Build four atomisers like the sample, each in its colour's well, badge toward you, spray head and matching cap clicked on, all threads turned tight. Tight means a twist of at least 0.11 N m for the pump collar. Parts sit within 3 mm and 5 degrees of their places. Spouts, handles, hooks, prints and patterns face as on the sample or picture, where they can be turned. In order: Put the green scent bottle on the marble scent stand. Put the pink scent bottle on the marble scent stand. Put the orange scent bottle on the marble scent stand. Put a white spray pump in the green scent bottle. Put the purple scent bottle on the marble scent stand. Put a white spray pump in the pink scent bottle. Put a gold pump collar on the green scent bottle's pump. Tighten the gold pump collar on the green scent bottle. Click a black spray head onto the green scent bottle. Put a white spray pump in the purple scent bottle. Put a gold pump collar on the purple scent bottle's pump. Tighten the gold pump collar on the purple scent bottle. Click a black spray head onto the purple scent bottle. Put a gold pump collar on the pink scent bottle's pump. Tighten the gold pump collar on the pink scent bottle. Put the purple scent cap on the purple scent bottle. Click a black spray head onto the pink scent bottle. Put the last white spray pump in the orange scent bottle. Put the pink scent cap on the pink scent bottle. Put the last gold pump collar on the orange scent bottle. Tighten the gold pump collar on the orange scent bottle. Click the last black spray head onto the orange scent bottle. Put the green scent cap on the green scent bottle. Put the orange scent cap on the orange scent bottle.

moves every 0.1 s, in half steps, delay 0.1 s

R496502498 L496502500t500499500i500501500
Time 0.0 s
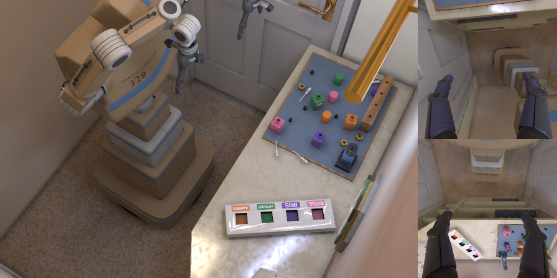C562 R477850495500600500555500584126t500426646i500574647e424787473 L531863563500600500445500417126t500575646i500426647e502792610

R487502487 Lt500488500i500512500
R473502466e475486462
R458502441e461480435 L496500498t500489500i500511500
R444502422e454482419 Lt500493499i500510499
R437504410e448488414 Lt500494500i500511500
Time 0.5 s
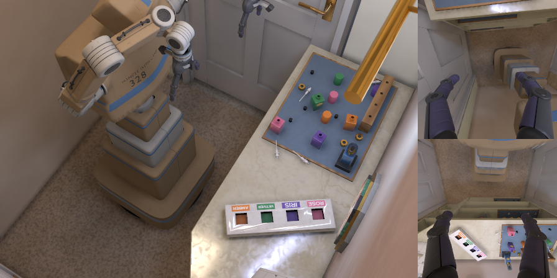C562 R471850486500600500555500584126t500426646i500574647e419784465 L531863563500600500445500416107t500562646i500439647e502792610

R435504410e442494422 Lt500495500i500511500
R435502410e437498434 Lt500494500i500512500
R435502410 Lt500493500i500512500
R435502410 Lt500492500i500512500
R437502412 Lt500492500i500505500
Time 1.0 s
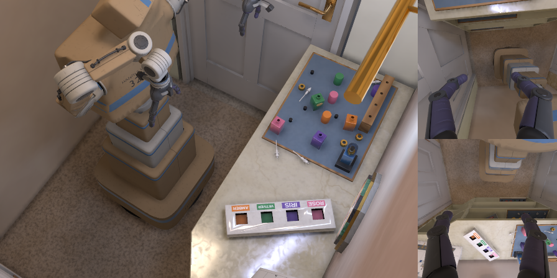C562 R455850462501600501555499584126t500426646i500574647e403783442 L531863563500600500445500416080t500552646i500456647e502792610

R444502424e440500476 Lt500492500i500505500
R456502441e450494496 Lt500492500i500502500
R473500466e470492506 Lt500497500i500501500
Re491494509 Lt500495499i500512498
Lt500497500i500501500
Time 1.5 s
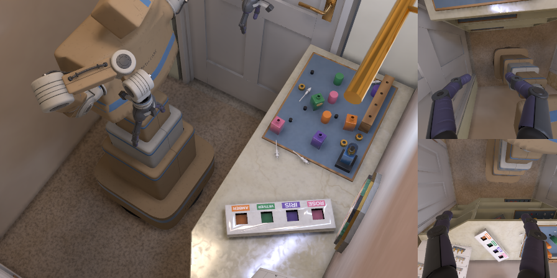C562 R445850446500600501555499584126t500426646i500574647e388784435 L531863563500600500445500416064t500542646i500461647e502792610

Lt500492499i500511498
Lt500499501i500495501
hold
R496502500 Lt500502500
R496504500 L496502500t500501500
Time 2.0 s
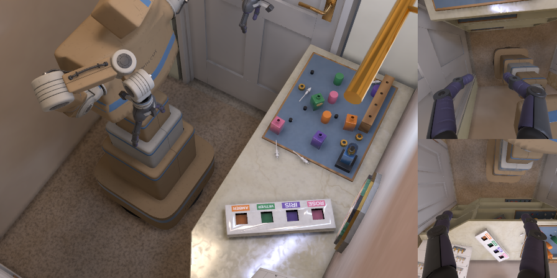C562 R445850446500600500555500584126t500426646i500574647e388783436 L531863563500600500445500416058t500538646i500464647e502792610

R496504502
L496502500
L496502502
hold
R498500500 L498500500
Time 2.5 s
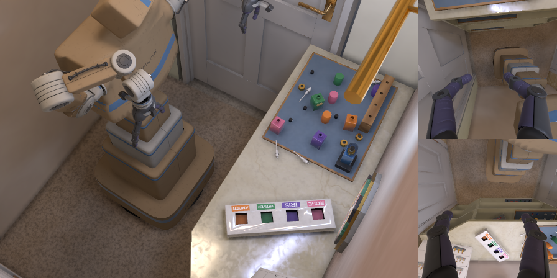C562 R445851446500600500555500584126t500426646i500574647e388783435 L530863563500600500445500416060t500539646i500462647e502792610

R498490500e520504476 L498490500e473468490
R496474502e526494470 L496474500e459440485
R496466500e515474483 L496462500e471440490
R496468500e506464498 L496466502e492456495
R498480502e504476502 L498480502e500474498
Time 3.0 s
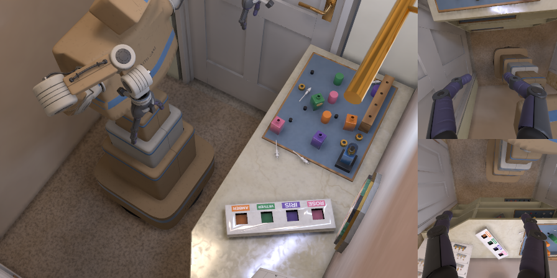C562 R444844446500600500555500584126t500426646i500574647e391781432 L530856562500600500445500416060t500539646i500462647e496783608

hold
hold
hold
hold
hold
B502500499
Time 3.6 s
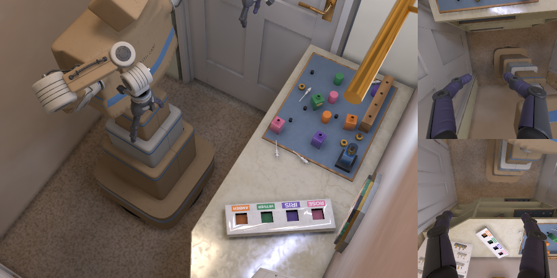C562 R445843446500600500555500584126t500426646i500574647e392778431 L530855563500600500445500416060t500539646i500462647e496780609

B507501495
B515502488
B524502481
R502504498 L502504498 B532502476
B537503472
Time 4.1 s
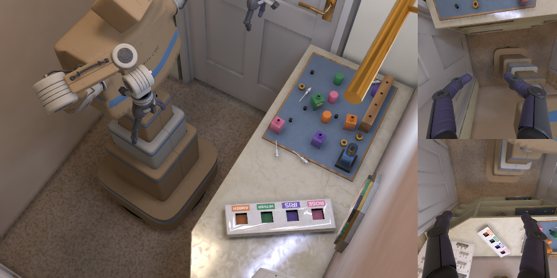C562 R447842443500600500558500582126t500426646i500574647e394778429 L536855556500600500442500418060t500539646i500462647e504780603

B541503469
B542503468
B542503468
B542503468
B537503471
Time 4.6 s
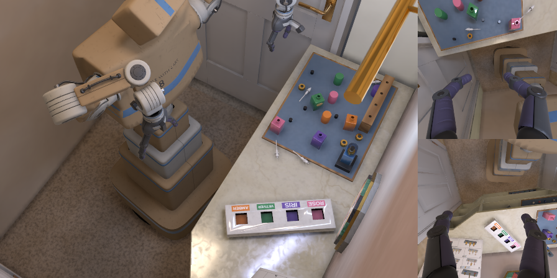C562 R455843429500600500566500575126t500426646i500574647e401778422 L557855531500600500433500425060t500539646i500462647e530780582

B532503475
B525502481
B516501488
B508501494
hold
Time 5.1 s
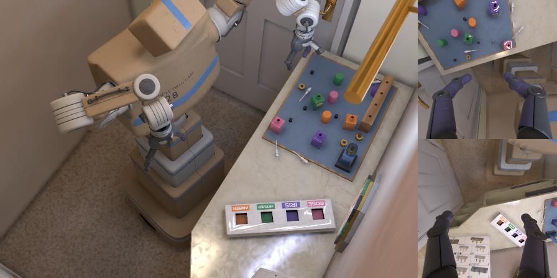C562 R460843418500600500572500569126t500426646i500574647e405778416 L570855512500600500428500431060t500539646i500462647e547780565

hold
hold
hold
hold
L506510500500504500500
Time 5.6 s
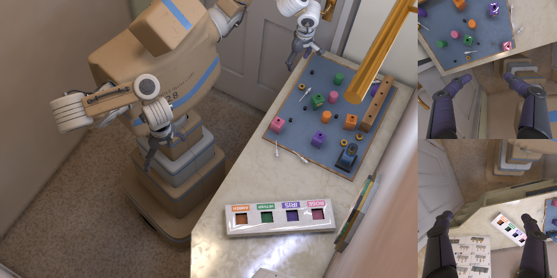C562 R460843418500600500573500569126t500426646i500574647e405778416 L570855511500600500427500431060t500539646i500462647e548780564

L530532494498514502500
L565566489496530504500
L594600497496540502500
L605620512498544498500
L598620529500540494500
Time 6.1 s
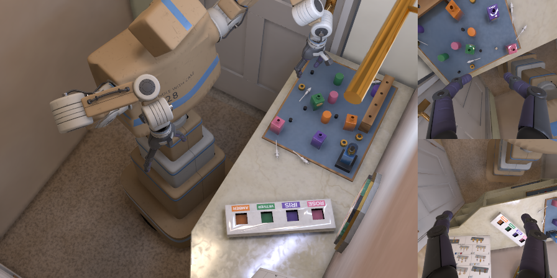C562 R460843418500600500573500569126t500426646i500574647e405778416 L583867510497600499416497446060t500539646i500462647e556785559

L573590533502530494500
L536546521500516494500
L511518509500506496500
hold
hold
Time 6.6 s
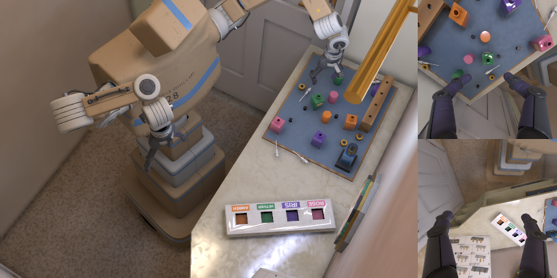C562 R460842418500600500573500569126t500426646i500574647e405778416 L599887515499600500406499466060t500539646i500462647e565794555

L498500500
hold
hold
L498500500
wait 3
L498524500
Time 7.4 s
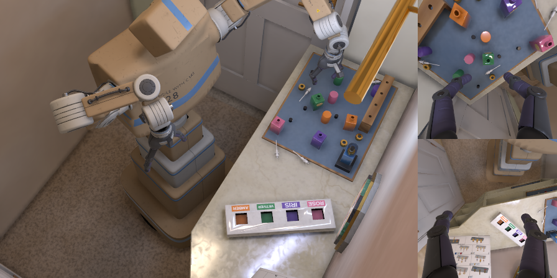C562 R460843418500600500573500569126t500426646i500574647e405778416 L599886515500600500406500466060t500539646i500462647e565794555

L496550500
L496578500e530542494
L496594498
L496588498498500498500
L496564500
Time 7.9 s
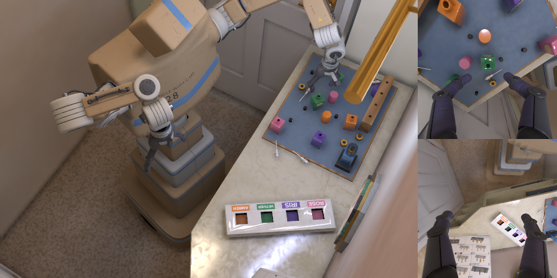C562 R460843418500600500573500569126t500426646i500574647e405779416 L599901515500600501406500466060t500539646i500462647e570802553

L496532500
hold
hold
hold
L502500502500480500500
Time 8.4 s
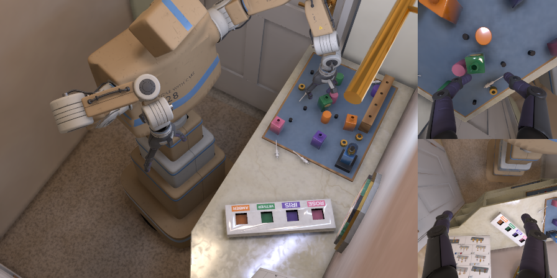C562 R460843418500600500573500569126t500426646i500574647e405778416 L598910515500600500406500466060t500539646i500462647e573806552

L506502500500458500500
L508502499500438500500
L510500499500424500500
L510500499500418500500
L512500499500418500500
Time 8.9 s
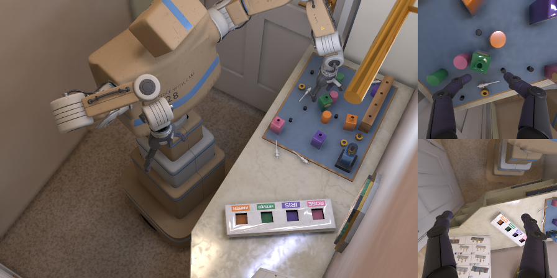C562 R460843418500600500573500569126t500426646i500574647e405779416 L601910514500600500428500430060t500539646i500462647e574808553

L512500497500416500500
L512502497500416500500e508518499
L512500499500418498500e508518501
L510500499500418498500
L508500499500430500500
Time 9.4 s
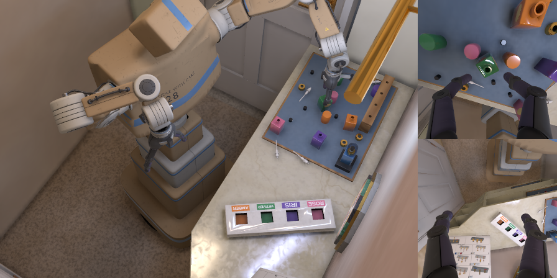C562 R460843418500600500573500569126t500426646i500574647e405778416 L604910514500600500497500400060t500539646i500462647e575812553

L506502500500446500500
L502502500500472500500
L500502500500490500500
hold
hold
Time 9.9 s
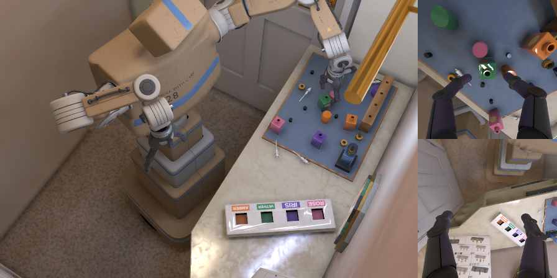C562 R460843418500600500573500569126t500426646i500574647e405778416 L606910513500600500537500407060t500539646i500462647e576814553

L496514502t500495500i500505500
L496528502
L498540500t500495500i500505500
L498546500t500495500i500505500
L498540500500500498500t500495500i500505500
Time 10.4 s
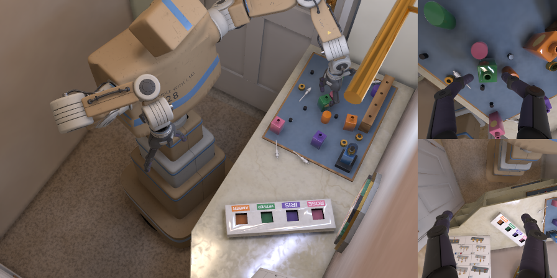C562 R460843418500600500573500569126t500426646i500574647e405778416 L606915513500600500536500407052t500534646i500466647e577817552

L498526502t500495500i500505500
R496502502 L498512502t500494500i500506500
Lt500494500i500506500
Lt500494500i500506500
Lt500498499i500503499
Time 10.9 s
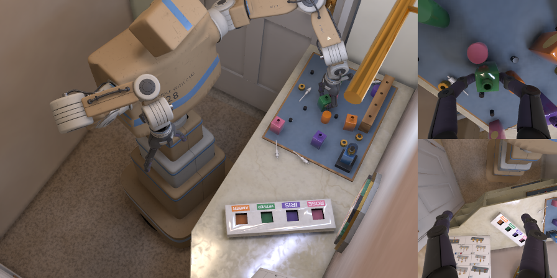C562 R460842418500600500573500569126t500426646i500574647e405778416 L606921513500600500536500407037t500527647i500473647e578820551

Lt500495498i500508497
L496498500t500492497i500513496
L496480500t500490497i500514496
L498456500i500514496
L498442500500496500500
L496440500500490500500
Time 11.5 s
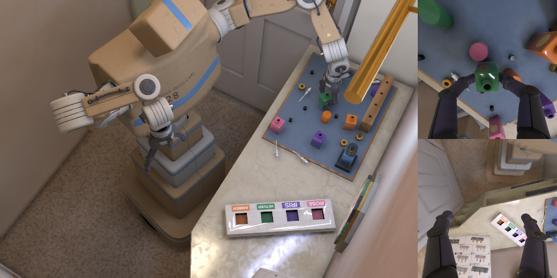C562 R460842418500600500573500569126t500426646i500574647e405778416 L606915513501600500537500407035t500526646i500474647e577817552

L496454500500464500500e494486506
L498468500500438500500
L498478502500422500500
L496480500500416500500
L496482500500412500500
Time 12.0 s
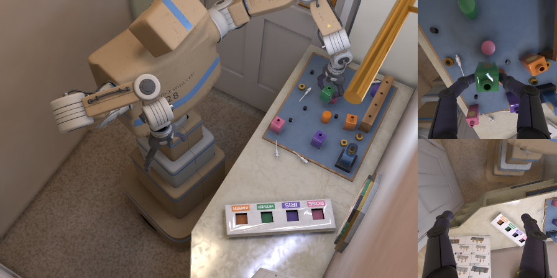C562 R460842418500600500573500569126t500426646i500574647e405779416 L606905513501600500576499435035t500526646i500474647e576814555

L496482500500414500500
L496484502500412500500
L496484502500414500500e496488494
L496484500500412500500e493482492
L496484500500414500500e496488494
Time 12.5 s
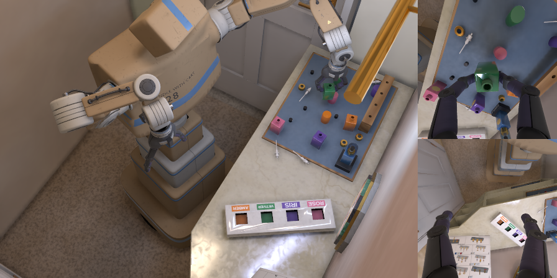C562 R460842418500600500573500569126t500426646i500574647e405779416 L605900513501600500600499509035t500526646i500474647e575813556

L496484502500412500500e496488494
L496484502500412500500e496490496
L496484500500414500500e494488496
L496484502500412500500e496490496
L494484502500412500500e496490498
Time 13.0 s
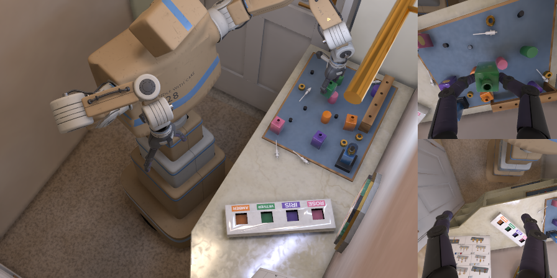C562 R460843418500600500573500569126t500426646i500574647e405779416 L605896514501600500562499578035t500526646i500474647e574810556

L494484502498412500500e494486498
L490486503500414500500e492486501
L486488505500412500500e494488502
L484498505500412500500e498496506
L484508507500416500500e501502508
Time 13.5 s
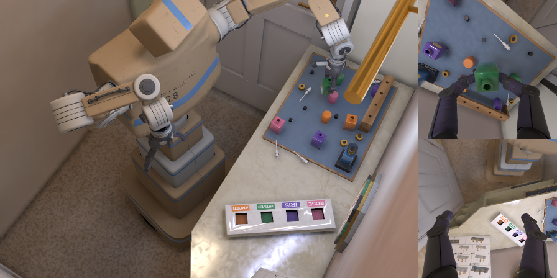C562 R460842418500600500573500569126t500426646i500574647e405778416 L603892514500600500487500599035t500526646i500474647e573807557

L488516505500434500500e500502502
L492518503500456500500e502504498
L496512500500478500500e502502498
Le500500498
hold
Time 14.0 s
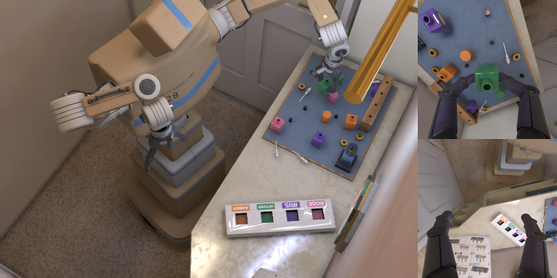C562 R460842418500600500573500569126t500426646i500574647e405778416 L602896515500600500445500584035t500526646i500474647e573808558

hold
B500499499
B502494492
B505484480
B508472465
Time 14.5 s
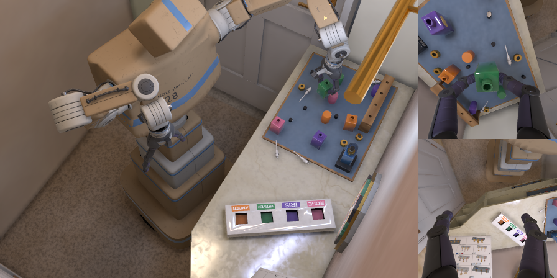C562 R458842417500600500574501568126t500426646i500574647e404778415 L601896512500600500447500585035t500526646i500474647e573808556

B510461452
B513451440
B514444432
B515440427
B514441427
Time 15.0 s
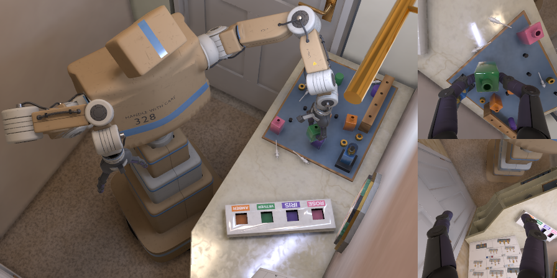C562 R424843396500600500586500551126t500426646i500574647e374779407 L584896459500600501466500594035t500526646i500474647e567808514

B514442428
B513446433
B512452441
B510460450
L500500504498500500500 B508472465
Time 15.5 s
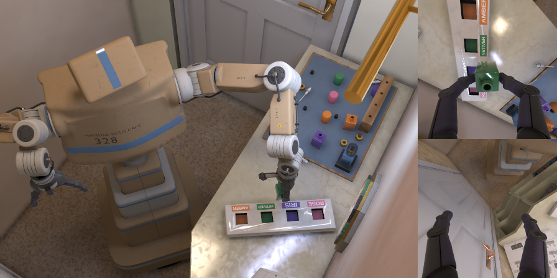C562 R380843383500600500596500529126t500426646i500574647e333778406 L550896405500600500490500599035t500526646i500474647e547808461

B505483479
hold
hold
hold
L498500500
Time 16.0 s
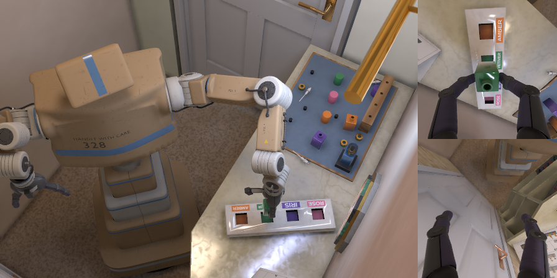C562 R371842382500600500597500523126t500426646i500574647e322779408 L542896396500600500495500600035t500526646i500474647e540809448

hold
hold
hold
hold
L498516502
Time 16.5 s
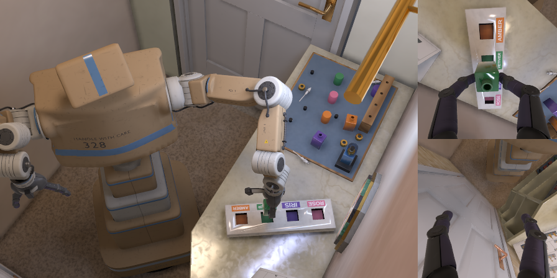C562 R371843382500600500597500523126t500426646i500574647e322778407 L542896395500600500495500600035t500526646i500474647e539809448

L498534502
L498554504
L500564504
L500558504
L498542502498502498500
